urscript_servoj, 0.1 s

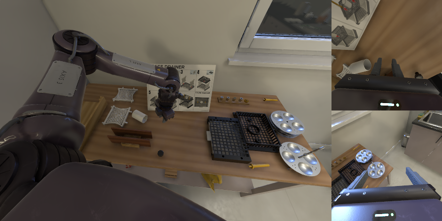R joints 67 123 -54 136 -56 -16 -47, 411 -498 357, 69 -34 -64, -43 -90 1, 110. L joints 103 39 -122 101 -71 -2 -61, 479 232 104, 5 16 -99, -53 -83 -16, 28. Torso joints 780. Base. Head 27 50. Camera 123 33 666, 57 29 -77, 45 -89 0
servoj([1.1752, 2.1456, -0.9484, 2.3697, -0.9753, -0.2719, -0.8251]) # right
rq_move(0) # right
servoj([1.7936, 0.6734, -2.1287, 1.7675, -1.2435, -0.0329, -1.0700]) # left
rq_move(189) # left
set_torso([0.780])
set_base([0.000, 0.000, 0.0000])
set_head([0.4636, 0.8803])

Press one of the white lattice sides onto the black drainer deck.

servoj([1.1750, 2.1446, -0.9457, 2.3691, -0.9781, -0.2711, -0.8237]) # right
servoj([1.8275, 0.8354, -2.1685, 1.8349, -1.2331, -0.0922, -1.0527]) # left
set_base([0.000, 0.000, 0.0001])
